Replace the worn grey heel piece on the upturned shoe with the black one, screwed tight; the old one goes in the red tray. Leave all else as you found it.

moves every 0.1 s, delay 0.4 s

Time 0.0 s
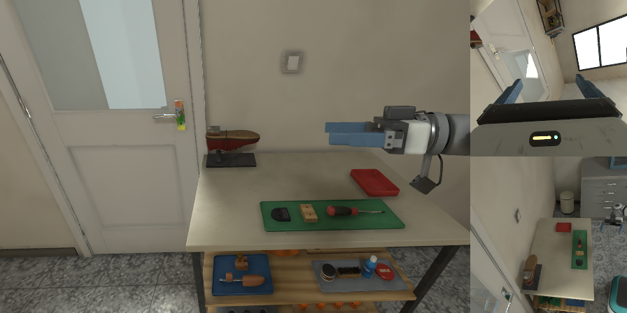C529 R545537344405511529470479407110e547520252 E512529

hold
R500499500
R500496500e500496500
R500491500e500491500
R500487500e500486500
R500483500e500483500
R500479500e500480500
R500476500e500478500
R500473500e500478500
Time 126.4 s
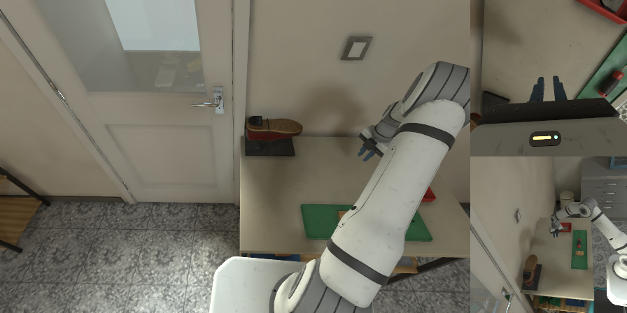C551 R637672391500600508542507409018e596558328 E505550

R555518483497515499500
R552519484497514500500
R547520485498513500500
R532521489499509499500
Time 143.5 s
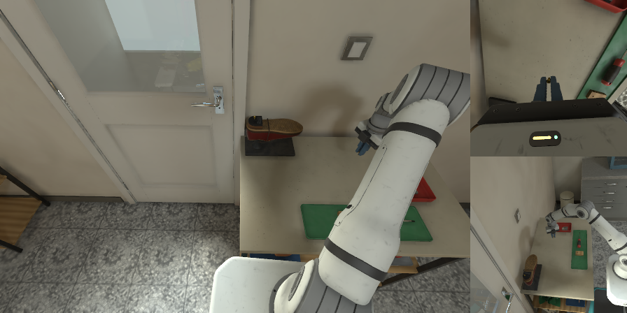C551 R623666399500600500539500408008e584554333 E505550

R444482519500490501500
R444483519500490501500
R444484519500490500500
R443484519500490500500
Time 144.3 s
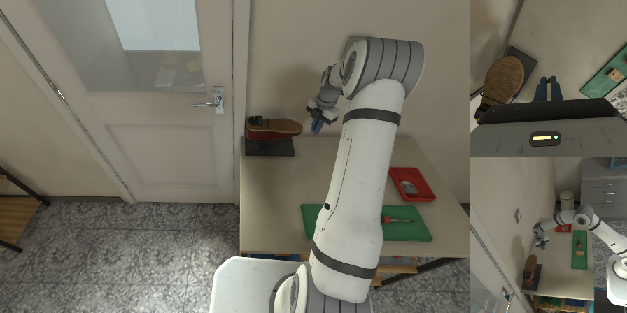C551 R577652414501600500564500423008e558546336 E505550

R442499520500490500500
R443504519500490500500
R448509517500491500500
R455511515500492501500
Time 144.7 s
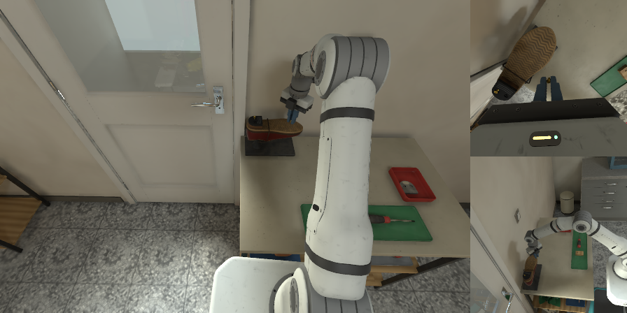C551 R553647422500600500575500434008e547548339 E505550

R469514510500494501500
R482515505
R493510502501499500500
hold
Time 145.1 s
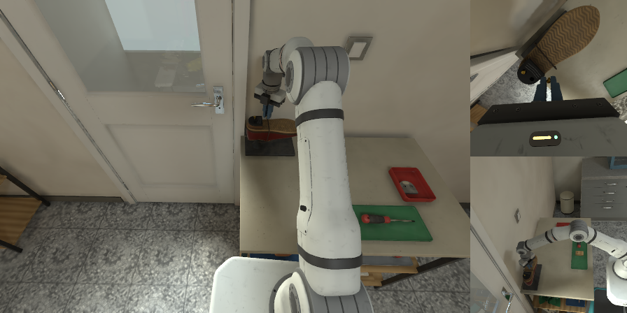C551 R530649429501600499583499445008e536556345 E505550

hold
hold
hold
hold
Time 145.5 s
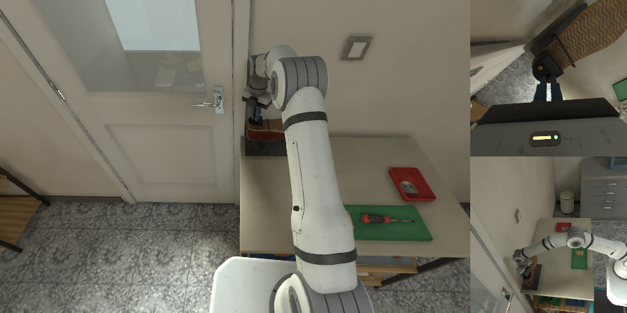C551 R523654431500600500586500448008e534559346 E505550

R500501500
R500503500
R500505500
R500505500
R500505499
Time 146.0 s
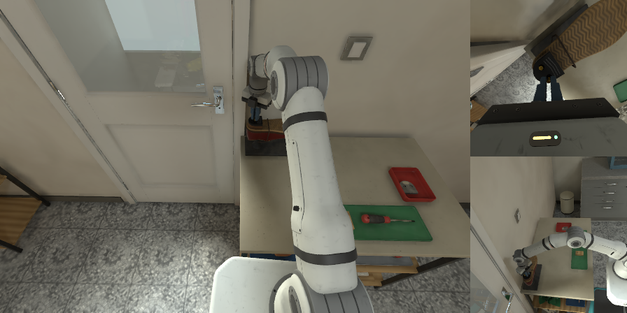C551 R523654432500600500586500448008e534559347 E505550

R500505499
R500506499
R500506500
R500505500
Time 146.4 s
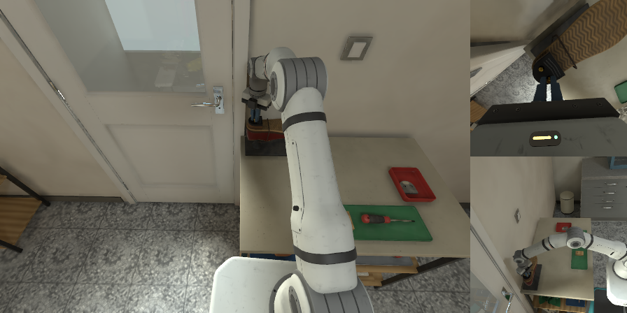C551 R523656432500600500586500448008e534560347 E505550

R500502500
R500500500
hold
hold
